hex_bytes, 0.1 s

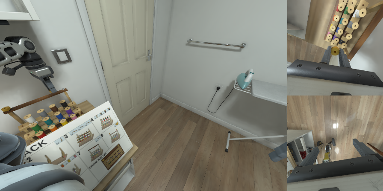R 434 308 87, 0 100 0, 90 0 -44, 110. L -483 279 420, 0 100 -1, -87 0 50, 25. Base. Head 26 37. Camera 572, 0 60 80, 100 0 0

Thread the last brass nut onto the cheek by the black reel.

800800800800800800000800800800800800800DC18F2800800800800
